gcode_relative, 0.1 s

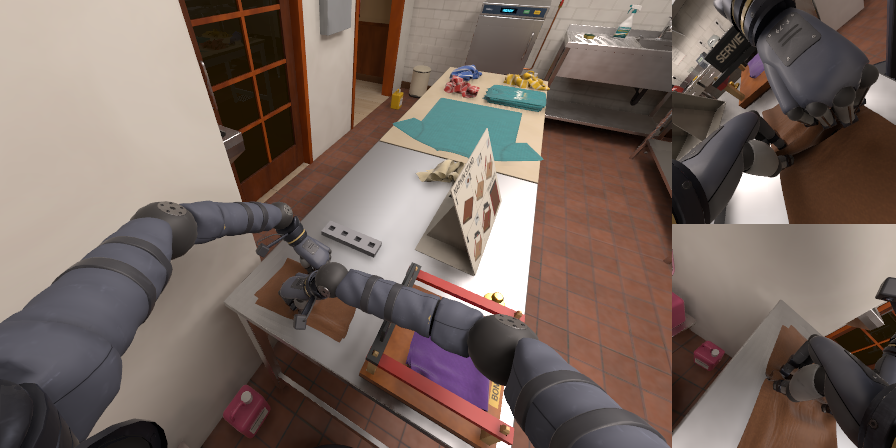R 449 208 17, 0 0 -100, 24 97 0, 0, tips 14 35 126, 17 49 125, 6 45 63, -10 43 56, -22 42 51. L 557 183 16, -2 -6 -100, 25 97 -7, 0, tips 14 -37 125, 17 -52 126, 7 -45 63, -10 -42 56, -22 -42 51. Base. Head 14 45. Camera 128 20 695, 69 17 -71, 24 -97 0

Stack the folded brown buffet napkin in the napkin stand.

T1 G91 G1 X0.0 Y0.0 Z0.0 A0.0 B0.0 C0.0 S0.5
